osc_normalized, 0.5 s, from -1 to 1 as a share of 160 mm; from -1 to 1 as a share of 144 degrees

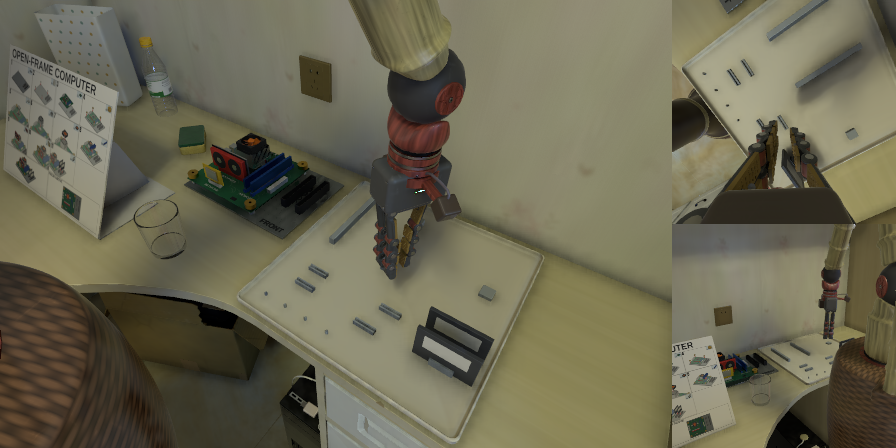R 435 -371 910, 0 2 -100, 66 -75 -2, 19. Base. Camera -2 -407 1379, 70 21 -68, 29 -96 0

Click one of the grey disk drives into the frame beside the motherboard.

[-0.259, -0.581, -0.041, -0.002, -0.003, 0.161, 0.71, 0.000, 0.000, 0.000]
